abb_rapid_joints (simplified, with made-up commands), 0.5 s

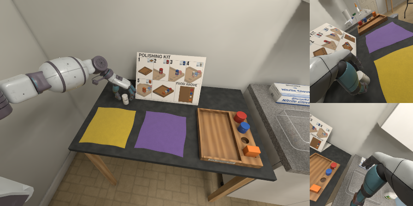R joints 31 59 17 119 62 -101 17, 552 -510 391, 0 0 -100, 100 0 0, 119, tips 21 -14 152, 30 130 154, 6 130 155. L joints 73 56 -75 77 111 -58 -66, 711 357 57, -1 0 -100, -29 96 1, 49, tips 22 -23 153, 30 -93 154, 6 -93 154. Torso joints 546. Base. Head 14 47. Camera 136 19 685, 66 16 -73, 24 -97 0
T_ROB_R: MoveAbsJ [31.1,58.9,16.8,118.9,62.0,-100.6,16.6], v10, fine, tool0;
T_ROB_R: g_MoveTo 119.0;
T_ROB_R: Set_thumb [21.3,-13.6,151.9];
T_ROB_R: Set_index [29.9,129.6,153.6];
T_ROB_R: Set_middle [5.7,130.3,154.5];
T_ROB_L: MoveAbsJ [73.0,56.3,-74.8,77.4,110.6,-58.5,-65.8], v10, fine, tool0;
T_ROB_L: g_MoveTo 49.4;
T_ROB_L: Set_thumb [21.7,-23.2,153.0];
T_ROB_L: Set_index [29.7,-92.9,154.4];
T_ROB_L: Set_middle [5.6,-93.2,154.2];
Set_torso [545.8];
Set_base [0.0,0.0,0.0];
Set_head [13.9,46.8];

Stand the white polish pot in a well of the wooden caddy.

T_ROB_L: MoveAbsJ [73.0,56.3,-74.8,77.5,110.6,-58.4,-65.8], v10, fine, tool0;
T_ROB_L: g_MoveTo 32.7;
T_ROB_L: Set_thumb [21.3,-32.1,153.0];
T_ROB_L: Set_index [29.7,-82.5,154.4];
T_ROB_L: Set_middle [5.6,-82.9,154.1];
